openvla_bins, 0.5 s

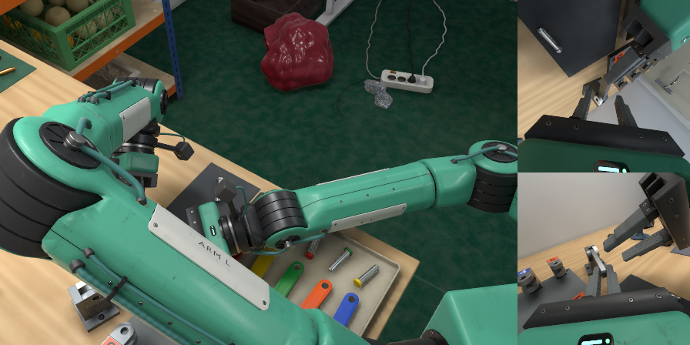R -166 133 790, -95 30 -6, -27 -74 61, 12. L -202 95 787, -7 99 -11, 51 -5 -86, 44. Camera 740, 0 -64 -77

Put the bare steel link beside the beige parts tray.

128 128 128 128 128 128 20 125 133 124 121 134 131 102
